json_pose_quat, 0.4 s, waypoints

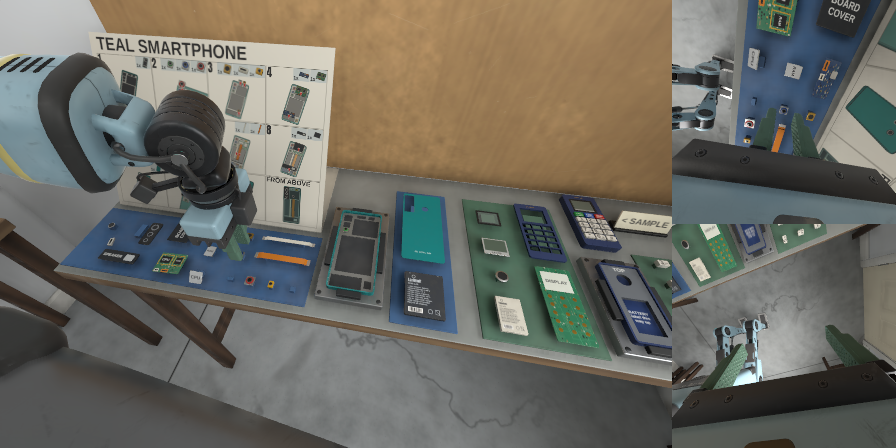R 286 -408 286, 0 0 -100, 0 -100 0, 110. L 431 251 36, 0 1 -100, 99 13 0, 23. Base. Head 16 50. Camera 215 21 415, 62 18 -77, 28 -96 0
{"right": {"position": [0.286, -0.408, 0.286], "rotation": [0.000, -1.000, 0.000, 0.000], "gripper": 0.110}, "left": {"position": [0.431, 0.251, 0.036], "rotation": [0.001, -0.659, -0.752, -0.003], "gripper": 0.023}, "base": [0.000, 0.000, 0.000], "head": [0.279, 0.872]}

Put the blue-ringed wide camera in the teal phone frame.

{"left": {"position": [0.430, 0.251, 0.022], "rotation": [0.001, -0.692, -0.722, -0.003]}}
